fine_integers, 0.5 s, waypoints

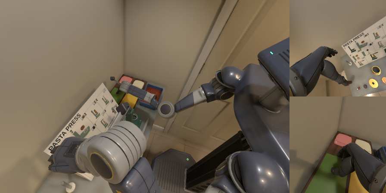R 690 -323 807, 44 -2 -90, -6 -100 -1, 30, tips 16 15 125, 15 78 125, 6 43 74, -10 40 66, -22 39 60. L 536 294 1187, 1 0 -100, -100 0 -1, 96, tips 15 12 123, 21 -106 124, 4 -106 125, -13 -107 122, -28 -104 102. Base. Camera 387 378 1603, 8 -66 -74, -96 -26 12
68969,-32310,80664,30512,-919,7089,3034,1561,1546,12454,1536,7814,12529,633,4346,7388,-975,4035,6601,-2153,3869,5984,53599,29385,118679,-22176,22170,-28,9600,1509,1203,12308,2107,-10566,12423,401,-10620,12530,-1251,-10689,12154,-2811,-10438,10221,0,0,0

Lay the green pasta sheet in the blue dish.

69076,-31642,80429,30534,-928,7047,974,1538,3017,12462,1547,6276,12547,648,4344,7321,-977,4042,6610,-2133,3865,5988,53714,29355,118626,-22184,22181,-13,9600,1510,1203,12308,2107,-10566,12423,401,-10620,12530,-1251,-10689,12155,-2811,-10438,10221,0,1,4
